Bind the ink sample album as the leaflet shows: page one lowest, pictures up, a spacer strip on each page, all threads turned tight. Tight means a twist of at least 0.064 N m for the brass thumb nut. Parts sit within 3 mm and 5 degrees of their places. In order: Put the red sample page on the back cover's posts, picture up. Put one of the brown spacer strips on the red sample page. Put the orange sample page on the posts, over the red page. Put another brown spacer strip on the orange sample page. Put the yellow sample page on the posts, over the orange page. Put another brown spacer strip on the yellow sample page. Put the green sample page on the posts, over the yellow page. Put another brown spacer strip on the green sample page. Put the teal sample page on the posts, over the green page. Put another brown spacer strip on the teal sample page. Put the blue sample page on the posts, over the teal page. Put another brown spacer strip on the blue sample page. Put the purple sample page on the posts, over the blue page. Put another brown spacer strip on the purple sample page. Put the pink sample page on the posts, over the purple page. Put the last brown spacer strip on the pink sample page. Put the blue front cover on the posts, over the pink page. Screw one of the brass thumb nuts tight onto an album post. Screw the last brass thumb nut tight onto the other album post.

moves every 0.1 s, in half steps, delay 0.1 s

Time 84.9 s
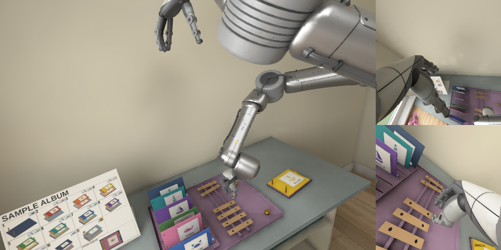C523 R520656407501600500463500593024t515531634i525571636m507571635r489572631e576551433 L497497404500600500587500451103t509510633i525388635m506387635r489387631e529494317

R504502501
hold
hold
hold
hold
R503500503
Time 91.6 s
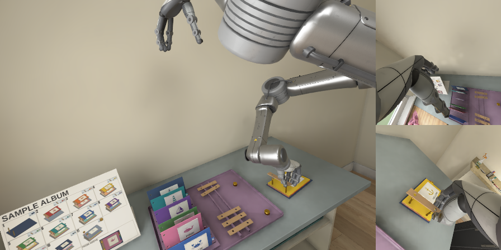C523 R583655411505600498584497555015t516535634i525566635m507566636r489560632e593564459 L498497405500600500587500451103t509510633i525388635m506387635r489387631e529494317

R502518499499498498500t501519494
R504516499t501519494
R504514499t501519494
R502510499t501519494
R500506500t501519494
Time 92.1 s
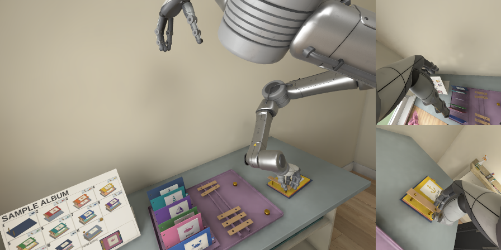C523 R584660411507600498583495556015t516535634i525566635m506566636r489560632e593568458 L498497405500600500587500451103t509510633i525388635m506387635r489387631e529494317

R502502499t501519494
Rt501519494
Rt501519494
Rt501519494
Rt501519494
R502502499t501519494
R502508499t501519494
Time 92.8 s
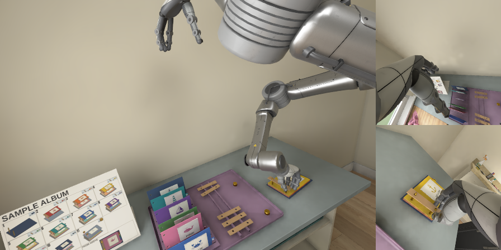C523 R584661411507600498583496556015t516535634i525566635m506566636r489560632e593568457 L498497405500600500587500451103t509510633i525388635m506387635r489387631e529494317

R502516499t501519494
R502520499t501519494
R502516499t501519494
R502510499t501519494
R502506499t501519494
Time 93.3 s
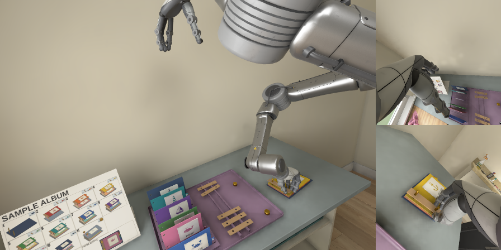C523 R584665411507600498583495556015t516535634i525566635m506566636r489560632e593571456 L498497405500600500587500451103t509510633i525388635m506387635r489387631e529494317

Rt501519494
Rt501519494
Rt501519494
Rt500515496i499493498m500493497
Rt500505499i500498499m500497499
Rt500499500i500501500m500501500
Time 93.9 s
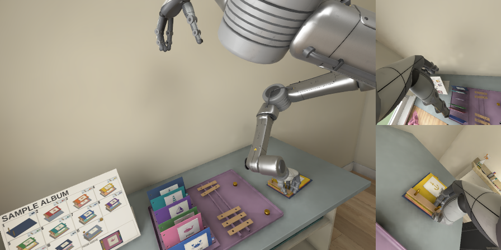C523 R584666411507600498583496556015t516535634i525566635m507566636r489560632e593572456 L498497405500600500587500451103t509510633i525388635m506387635r489387631e529494317

Rr500501500
Ri500501500m500501500r500502500
R501498498t500500499i500501500m500501500r500502500
Rt500498500i500503500m500503500r500504500
R502498499t499495500i500505500m500505500r500507500
Rt499496500m500504499r500509500
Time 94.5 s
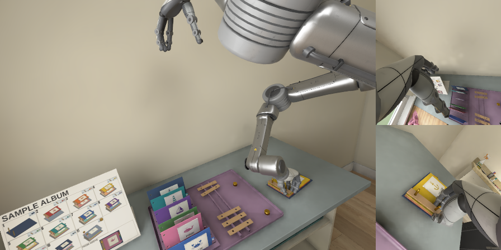C523 R584666411507600498583496556020t516532634i525569635m507568636r489563632e593572456 L498497405500600500587500451103t509510633i525388635m506387635r489387631e529494317

Rt500498500i500501500r500507500
Rr500504500
hold
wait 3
R502496499
R502492499
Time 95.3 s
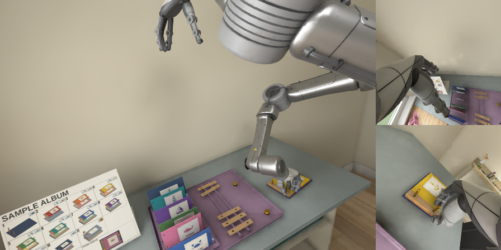C523 R584666411507600498583496556027t515529634i525572635m507572635r489573632e593572456 L498497405500600500587500451103t509510633i525388635m506387635r489387631e529494317

R502482499
R501470498
R497452497
R489436497501496502500
R466434491502486508500
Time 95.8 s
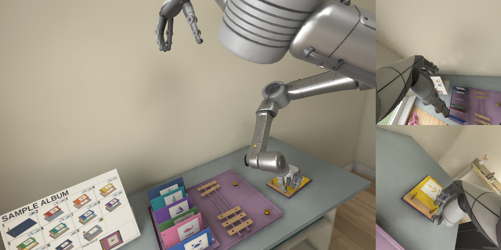C523 R583659411506600498583496556027t515529634i525572635m507572635r489573632e593568457 L498497405500600500587500451103t509510633i525388635m506387635r489387631e529494317

R439442484504476513500
R412454475506466521500
R397466473507460525500
R390472471507456525500
R388472472508456527500
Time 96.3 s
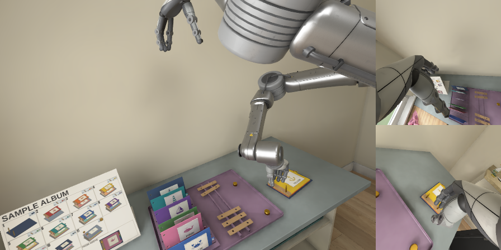C523 R565646406492600501567504574027t515529634i525572635m507572635r489573632e585554449 L498497405500600500587500451103t509510633i525388635m506387635r489387631e529494317

R388472474506456529500
R388472474506456529500
R387472474506456529500
R387472474506456529500
R389472476506456527500
